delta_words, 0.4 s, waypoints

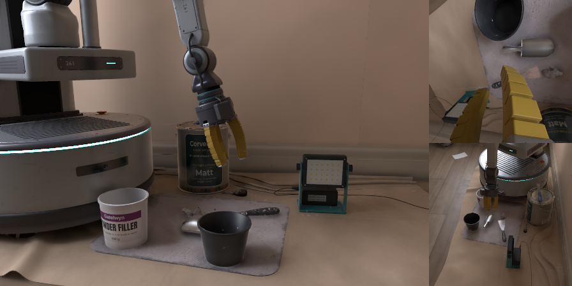R 35 218 806, 28 96 -10, -94 29 15, 41. Camera 402, 0 21 98, 100 1 0

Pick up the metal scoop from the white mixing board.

R right 11 down 133 near 38 tipaway 2 cw 16 tipright 8 close 1
